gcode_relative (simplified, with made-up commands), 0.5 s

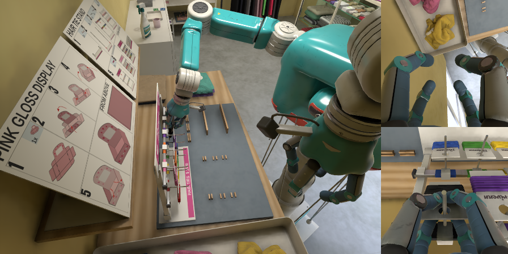R 486 -354 256, 27 -17 -95, 94 28 22, 1, tips 0 -7 123, 8 0 123, 0 7 123, -8 0 123. L 503 142 552, 0 0 -100, 0 -100 0, 42, tips 0 28 123, 28 0 123, 0 -28 123, -28 0 123. Base. Camera 750 185 861, -37 -58 -72, -82 57 -3

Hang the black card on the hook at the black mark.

T1 G91 G1 X0.0 Y0.0 Z0.0 A0.0 B0.0 C0.0 S6.3
T1 M100 (thumb) 0.0 -14.9 6.9
T1 M100 (index) 18.3 2.0 8.8
T1 M100 (middle) 0.0 18.8 9.3
T1 M100 (ring) -19.3 2.0 9.9
T2 G91 G1 X0.0 Y0.0 Z0.0 A0.0 B0.0 C0.0 S42.0
